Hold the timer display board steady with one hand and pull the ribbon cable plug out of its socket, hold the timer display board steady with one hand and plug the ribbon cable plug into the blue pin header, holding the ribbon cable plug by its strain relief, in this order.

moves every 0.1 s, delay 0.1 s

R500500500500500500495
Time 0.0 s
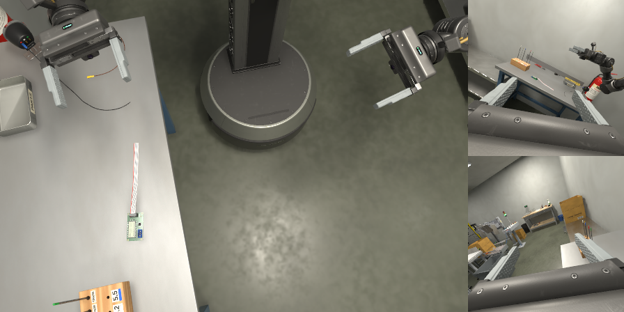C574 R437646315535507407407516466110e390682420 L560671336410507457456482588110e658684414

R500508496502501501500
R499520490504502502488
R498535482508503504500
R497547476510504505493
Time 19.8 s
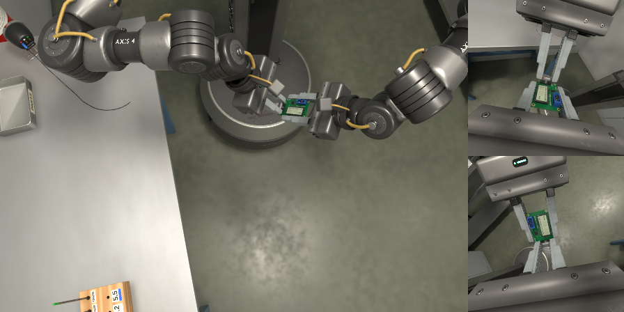C574 R521694331558581494470514406017e424653340 L526697331429563533531486594039e613641358

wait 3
R498497500e498492499
R497495501e495488499
R495493501e494484499
R495492501e493487500
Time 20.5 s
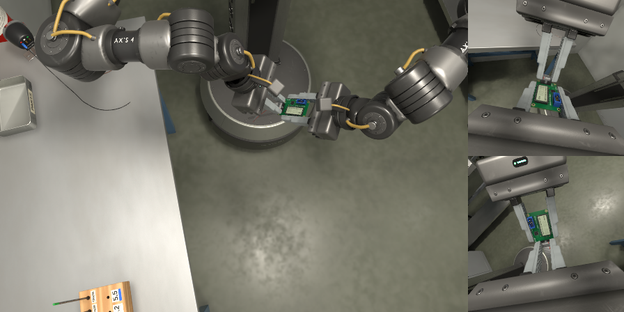C574 R521694331557582494469514406016e423651340 L525696331429562533531486594039e613641358

R494491501e491486501
R493490501e492485501
R492489501e492484501
R492489501e492485501
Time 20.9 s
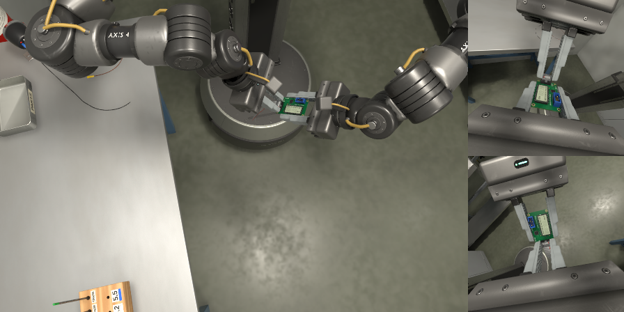C574 R520692332558581494469514406016e421647340 L524695331428561533532486594040e613641358

hold
R499498500
hold
hold
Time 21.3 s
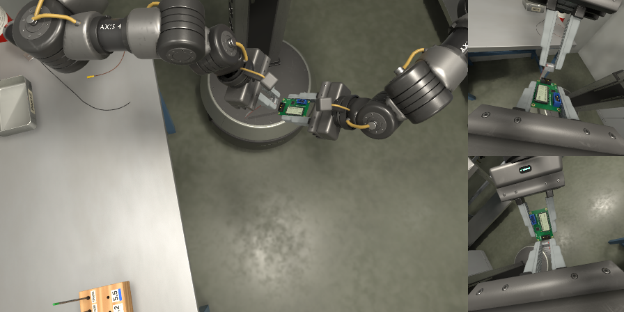C574 R518689332558582494470514406016e418643340 L526697331429563533531486594039e613641358

hold
hold
hold
hold
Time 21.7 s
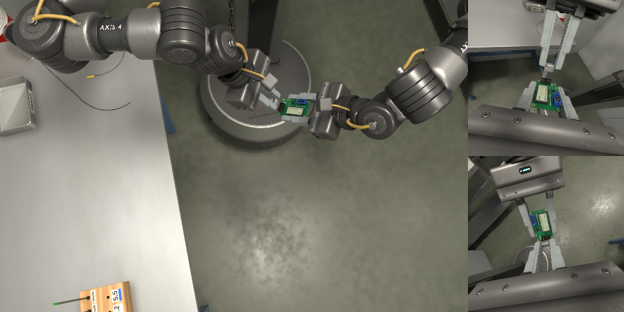C574 R518689332558581494470514406016e418643340 L526697331429563533531485594039e613641358

hold
hold
hold
hold
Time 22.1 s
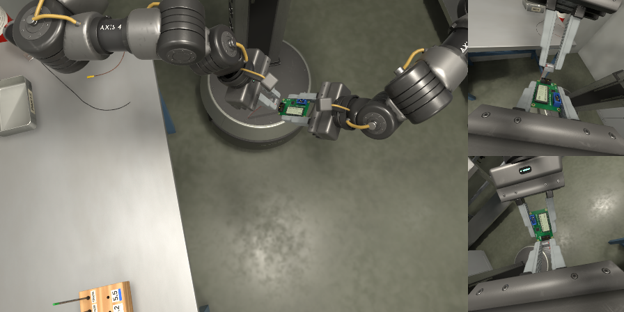C574 R518689332558581494470514406016e418643340 L526697331429563533531485594039e613641358

hold
hold
hold
hold
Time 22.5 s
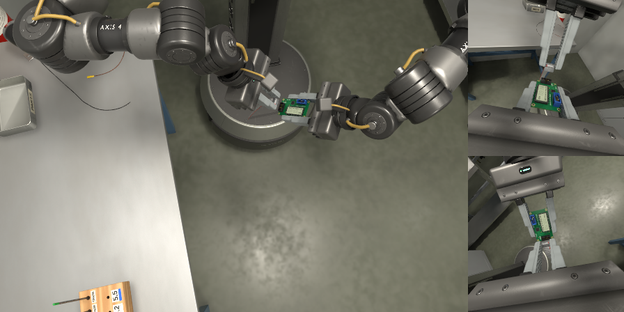C574 R518689332558581494470514406016e418643340 L526697331429563533531485594039e613641358

hold
hold
hold
hold
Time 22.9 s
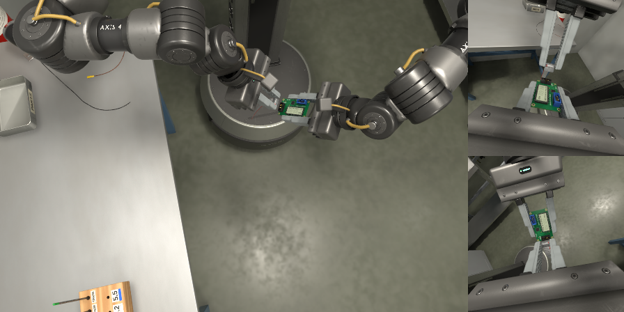C574 R518689332558581494470514406016e418643340 L526697331429563533531485594039e613641358

hold
hold
hold
hold
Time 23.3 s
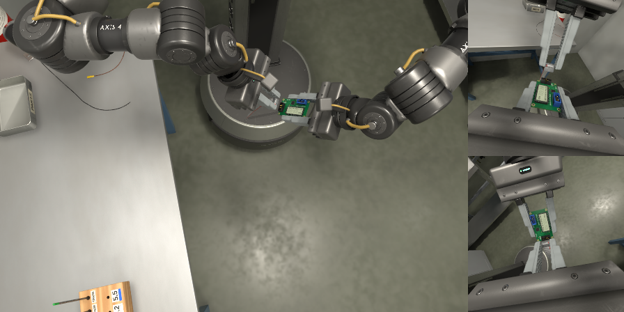C574 R518689332558581494470514406016e418643340 L526697331429563533531485594039e613641358

hold
hold
hold
R501499500497497501500
R502498500494492501500
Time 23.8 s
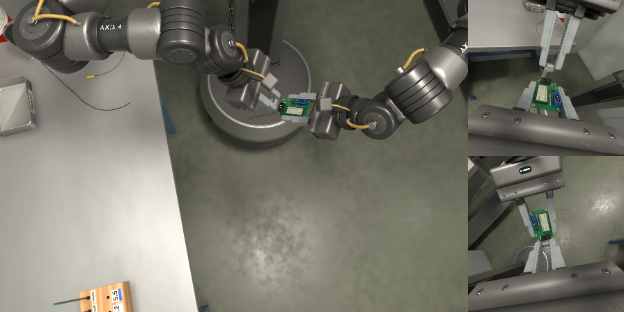C574 R518689332558581494470514406016e418643340 L526697331429563533531485594039e613641358

R504498500491487501500
R505498500490485501500
R505497500489483501500
R505497500488483502500
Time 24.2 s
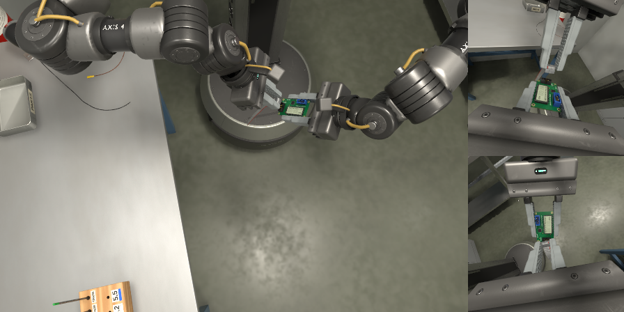C574 R519688331557582494486503401016e420642340 L526697331429563533531485594039e613641358

R505497500488483502500
R506497501488483501500
R505497500488483501500
R505497500488483501500
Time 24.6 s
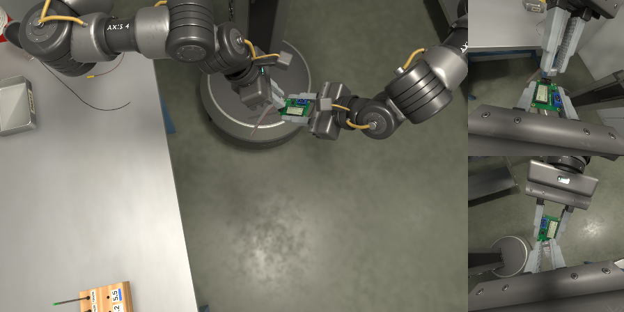C574 R521687332557582494509487401016e422642338 L526697331429563533531485594039e613641358

R505497500488483502500
R506497500488483502500
R506497500488483502500
R505497500488483501500
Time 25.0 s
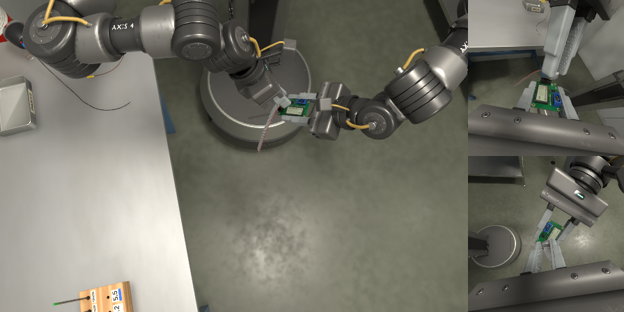C574 R523686331557582494531471409016e424641337 L526697331429563533531485594039e613641358

R504497500488482501500
R505497500488483501500
R505497500488483502500
R506497500488483502500
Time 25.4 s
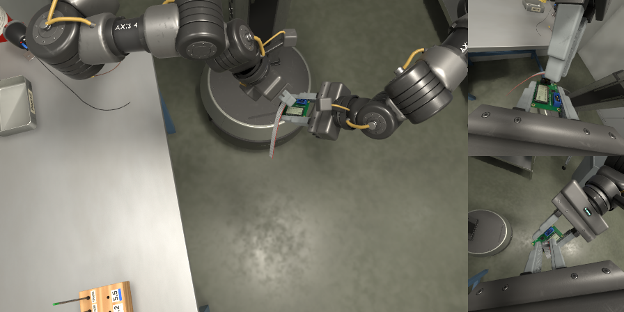C574 R525685331557582494551459424016e426640336 L526697331429563533531485594039e613641358

R505497500488483502500
R505497500488483501500
R505497500488483501500
R505497500489483501500
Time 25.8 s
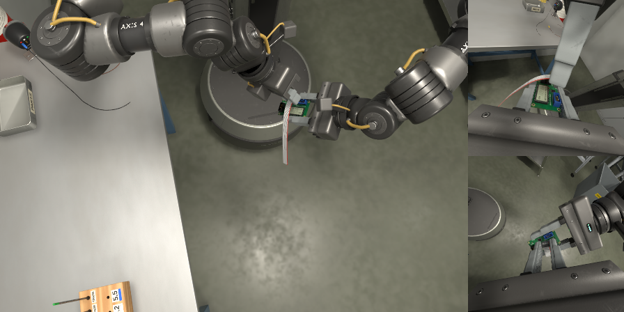C574 R527684331557582494567449446016e428639335 L526697331429563533531486594039e613641358

R505498500490485501500
R504498500492488501500
hold
hold
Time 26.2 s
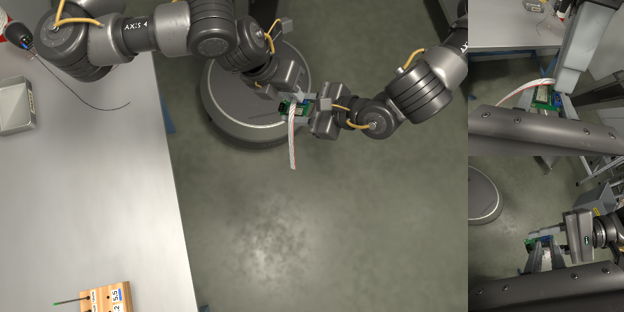C574 R529683331557582494576445466016e430638334 L526697331429563533531485594039e613641358

R500500500499500500500
hold
hold
hold
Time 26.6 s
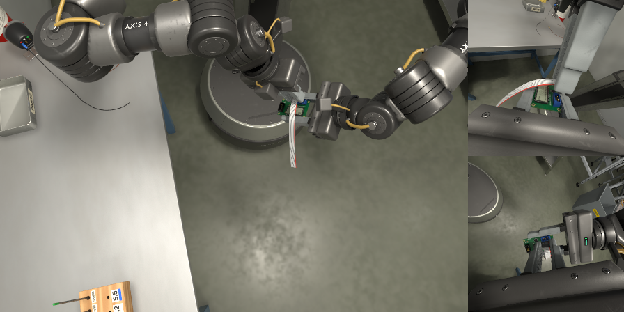C574 R529683331557582493576444467016e430638334 L526697331429563533531485594039e613641358

hold
hold
hold
hold
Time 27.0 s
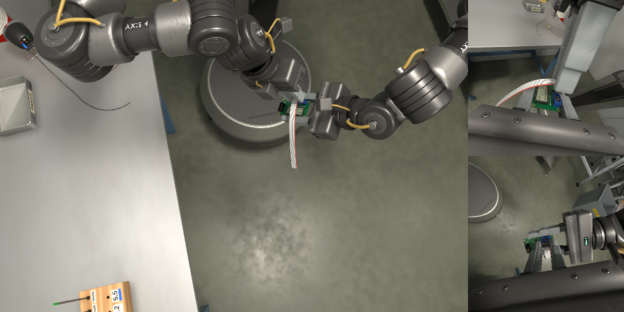C574 R529683331557582493576444467016e430638334 L526697331429563533531485594039e613641358

hold
hold
hold
hold
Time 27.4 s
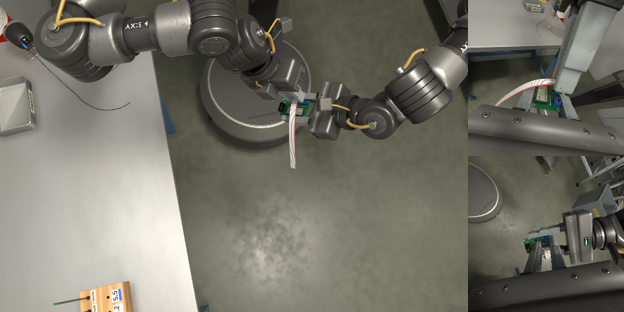C574 R529683331557582493576444467016e430638334 L526697331429563533531485594039e613641358

hold
hold
hold
hold
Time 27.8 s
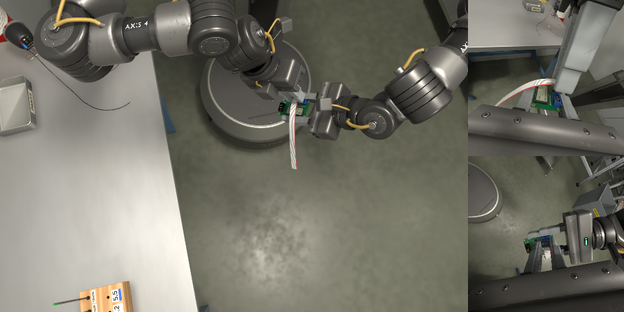C574 R529683331557582493576444467016e430638334 L526697331429563533531485594039e613641358

hold
hold
hold
R500500501
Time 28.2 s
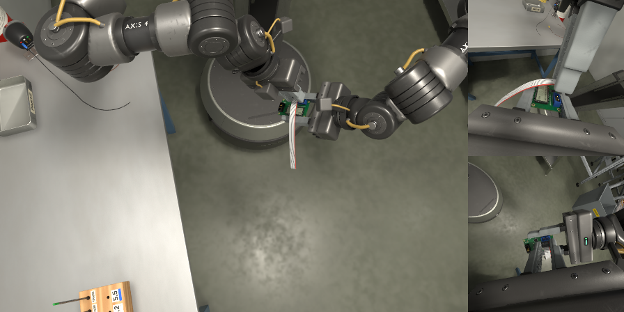C574 R529683331557582493576444467016e430638334 L526697331429563533531485594039e613641358

R502502501
R504505501
R505506501
R504505500e503500499
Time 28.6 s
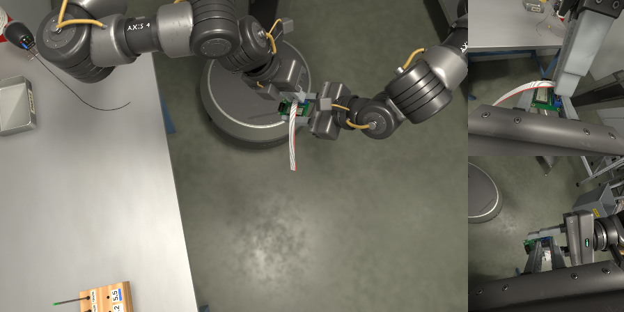C574 R530684331557582493576445467016e431639334 L526697331429563533531486594039e613641358

hold
hold
hold
hold
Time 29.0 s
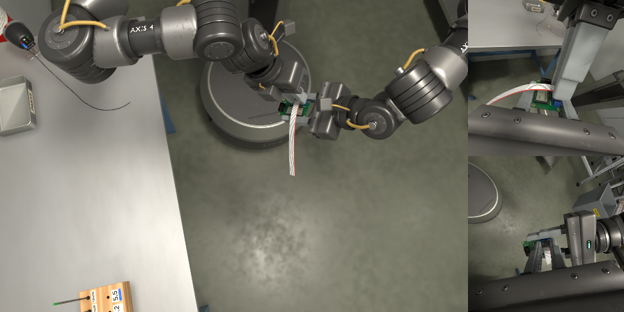C574 R530685331557582493576445467016e432639333 L526697331429563533531485594039e613641358

R500500501500499500500
R501500501
hold
hold
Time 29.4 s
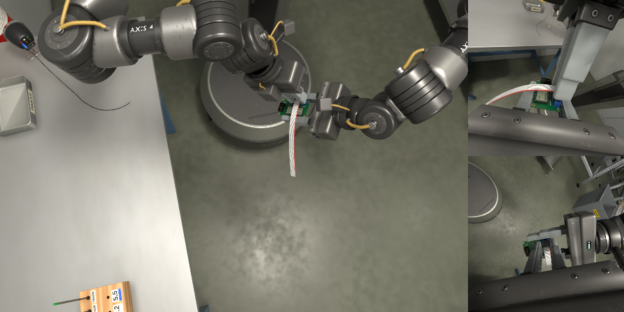C574 R530686331557582494577445467016e432639333 L526697331429563533531486594039e613641358

hold
hold
hold
R501501500501500500500
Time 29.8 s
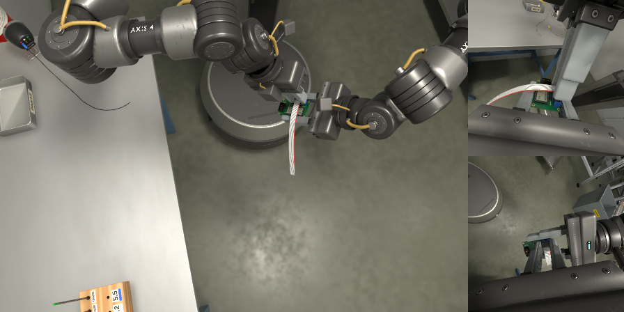C574 R530685331557582494577445467016e432639333 L526697331429563533531486594039e613641358

R502502500
R503503500
R504505499500501500500 L499498500
R505507499 L498497500
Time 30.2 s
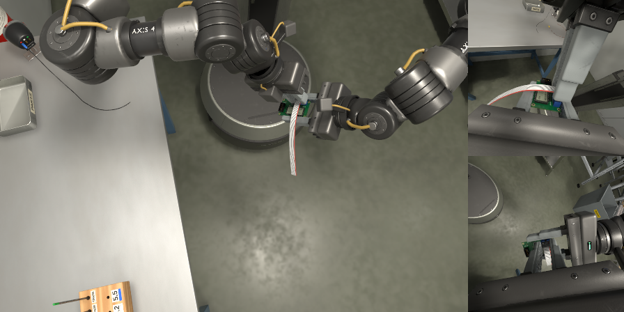C574 R531686331557582495577445467016e432639333 L526697331429563533531486594039e613641358

R505508500 L496495501
R506509500 L495494501
R506509500
R506509500 L495494501
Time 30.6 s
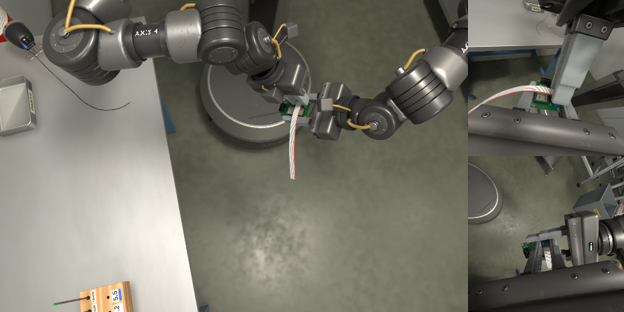C574 R532687331557582494576445466017e433640333 L526697331430563533531485594040e613641358

hold
R502504500 L495495501
R499500501 L496496501
R497497501 L498498501
